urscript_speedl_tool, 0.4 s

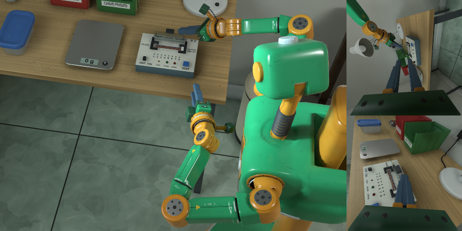R 85 1332 1305, -68 57 46, 56 -2 83, 0. L 118 1277 1002, -9 28 96, -17 94 -29, 19. Camera 1434, 3 81 58, 100 -4 0

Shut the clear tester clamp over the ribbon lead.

speedl(in_tool([-0.067, -0.064, 0.012, 0.00, 0.00, 0.00]), a=5) # right
rq_move(254) # right
speedl(in_tool([0.000, 0.000, 0.000, 0.00, 0.00, 0.00]), a=5) # left
rq_move(195) # left
